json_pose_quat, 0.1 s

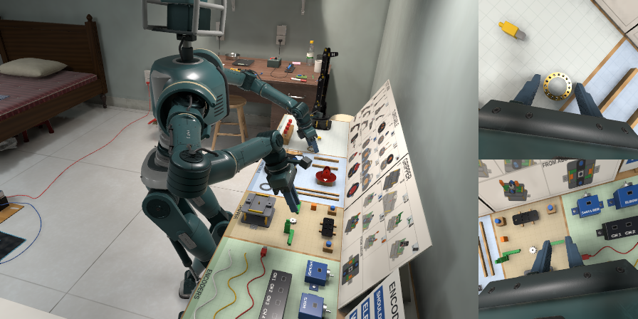R 364 -334 935, 40 -13 -91, -30 -95 1, 27. L 557 313 795, 41 9 -91, 22 -97 0, 65. Base. Camera 188 -1161 1547, 1 87 -49, 100 0 2
{"right": {"position": [0.364, -0.334, 0.935], "rotation": [0.035, 0.965, -0.147, 0.212], "gripper": 0.027}, "left": {"position": [0.557, 0.313, 0.795], "rotation": [0.024, -0.971, -0.110, -0.211], "gripper": 0.065}, "base": [0.000, 0.000, 0.000]}

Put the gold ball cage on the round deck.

{"left": {"rotation": [0.023, -0.971, -0.110, -0.211], "gripper": 0.043}}
